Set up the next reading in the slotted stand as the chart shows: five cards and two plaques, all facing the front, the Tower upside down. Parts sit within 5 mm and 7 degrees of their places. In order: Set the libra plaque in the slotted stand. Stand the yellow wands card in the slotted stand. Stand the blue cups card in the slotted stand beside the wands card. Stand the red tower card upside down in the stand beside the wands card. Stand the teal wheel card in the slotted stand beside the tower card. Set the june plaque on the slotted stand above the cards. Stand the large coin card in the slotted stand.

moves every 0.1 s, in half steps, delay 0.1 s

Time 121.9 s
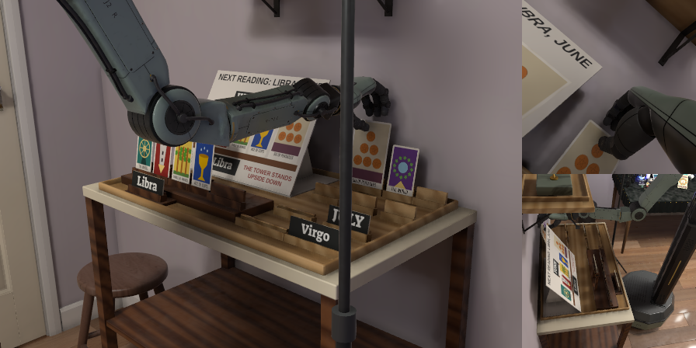C516 R565573603550571549545430555024t519535648i527578650m505578650r483578645e461549499

R501522504t500502500i500498500m500498500r500498500
R498522502496500501500t500505500i500495500m500495500r500495500
R495516497494500503500i500495500r500495500
R493508495490500510500t500504500i500495500m500495500r500495500
R493504493485500517500t500503500i500495500m500495500r500495500
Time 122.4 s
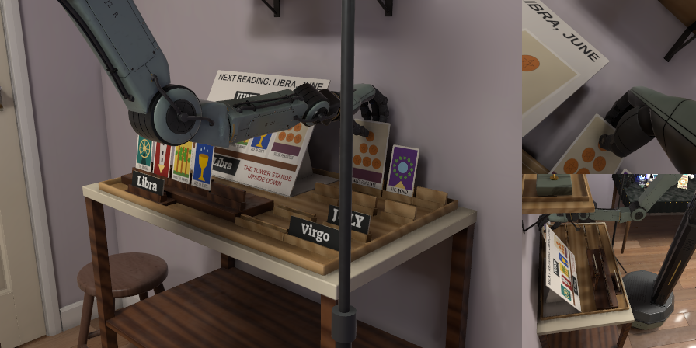C516 R564577603549574547547433557014t520539648i527573650m505573650r483573645e461549500

R497500492481500520500t500503500i500495500m500495500r500496500
R497498494478500522500t500504500
R500496498476500525500t500501499i500498499m500500499r500496500
R502496500476500525500t500504498i500497498m500500499r500495500
R502496500480500522500t501509497i500494498m500497499r500501500
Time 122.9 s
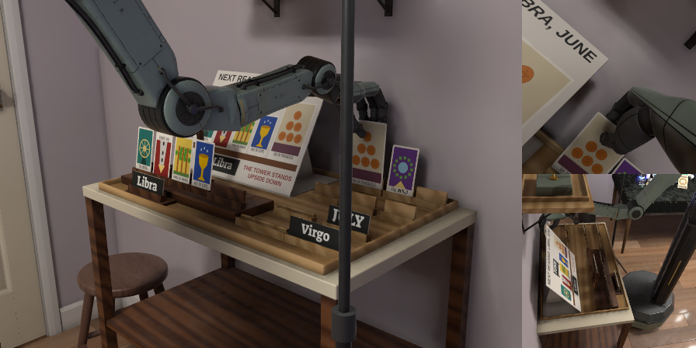C516 R563578601531590530558456568005t520543648i527567650m505568649r483567646e465546503

R500496500481500518500
R500498500486500513500t499494502i500504501m500502501r500502500
R500498500492500510500t499496501i500502500m500502501r500497500
R500498500495500505500t500502499i500499499m500501500r500496500
Rt501509498i500495499m500497499r500501500
